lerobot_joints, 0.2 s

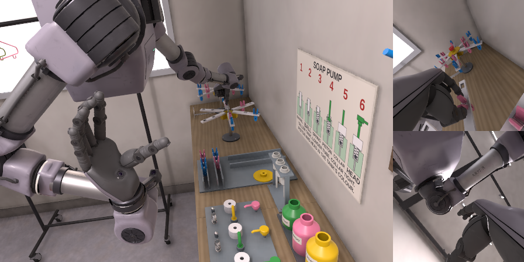R joints -60 -4 128 7 109 -10, 70 -301 586, 60 -28 75, -75 12 65, 96, tips 15 -12 123, 26 105 124, 5 106 125, -16 106 122, -40 102 103. L joints 18 42 34 3 -56 84, 330 788 183, -1 0 -100, 19 -98 0, 10, tips 15 -28 124, 22 -62 125, 5 -45 62, -12 -43 56, -28 -41 51. Torso joints 698. Base. Camera 177 -692 747, -2 90 -44, 99 -5 -14
{"right_j1.pos": -60.0, "right_j2.pos": -3.7, "right_j3.pos": 128.4, "right_j4.pos": 7.2, "right_j5.pos": 109.3, "right_j6.pos": -10.2, "right_grip.pos": 100, "right_thumb_x.pos": 15.0, "right_thumb_y.pos": -12.1, "right_thumb_z.pos": 123.1, "right_index_x.pos": 25.9, "right_index_y.pos": 105.5, "right_index_z.pos": 124.4, "right_middle_x.pos": 5.0, "right_middle_y.pos": 106.4, "right_middle_z.pos": 125.3, "right_ring_x.pos": -16.1, "right_ring_y.pos": 106.2, "right_ring_z.pos": 121.7, "right_little_x.pos": -39.7, "right_little_y.pos": 102.0, "right_little_z.pos": 103.2, "left_j1.pos": 18.2, "left_j2.pos": 42.0, "left_j3.pos": 34.2, "left_j4.pos": 3.2, "left_j5.pos": -55.9, "left_j6.pos": 84.0, "left_grip.pos": 11, "left_thumb_x.pos": 14.8, "left_thumb_y.pos": -28.5, "left_thumb_z.pos": 123.8, "left_index_x.pos": 21.8, "left_index_y.pos": -61.8, "left_index_z.pos": 125.5, "left_middle_x.pos": 5.0, "left_middle_y.pos": -45.4, "left_middle_z.pos": 62.4, "left_ring_x.pos": -11.8, "left_ring_y.pos": -42.7, "left_ring_z.pos": 55.8, "left_little_x.pos": -27.8, "left_little_y.pos": -40.6, "left_little_z.pos": 51.1, "t1.pos": 697.8, "forward.pos": 0.0, "left.pos": 0.0, "turn_left.pos": 0.0}

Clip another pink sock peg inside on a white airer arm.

{"right_j1.pos": -60.0, "right_j2.pos": -3.7, "right_j3.pos": 128.4, "right_j4.pos": 7.2, "right_j5.pos": 109.3, "right_j6.pos": -10.2, "right_grip.pos": 100, "right_thumb_x.pos": 15.0, "right_thumb_y.pos": -12.0, "right_thumb_z.pos": 123.1, "right_index_x.pos": 25.9, "right_index_y.pos": 105.4, "right_index_z.pos": 124.4, "right_middle_x.pos": 5.0, "right_middle_y.pos": 106.3, "right_middle_z.pos": 125.3, "right_ring_x.pos": -16.1, "right_ring_y.pos": 106.2, "right_ring_z.pos": 121.8, "right_little_x.pos": -39.7, "right_little_y.pos": 102.0, "right_little_z.pos": 103.2, "left_j1.pos": 18.1, "left_j2.pos": 42.1, "left_j3.pos": 34.4, "left_j4.pos": 3.3, "left_j5.pos": -56.0, "left_j6.pos": 84.1, "left_grip.pos": 10, "left_thumb_x.pos": 14.8, "left_thumb_y.pos": -27.5, "left_thumb_z.pos": 123.8, "left_index_x.pos": 21.8, "left_index_y.pos": -62.8, "left_index_z.pos": 125.5, "left_middle_x.pos": 5.0, "left_middle_y.pos": -45.4, "left_middle_z.pos": 62.3, "left_ring_x.pos": -11.6, "left_ring_y.pos": -42.7, "left_ring_z.pos": 55.7, "left_little_x.pos": -27.7, "left_little_y.pos": -40.7, "left_little_z.pos": 51.1, "t1.pos": 697.8, "forward.pos": 0.1, "left.pos": 0.1, "turn_left.pos": 0.0}
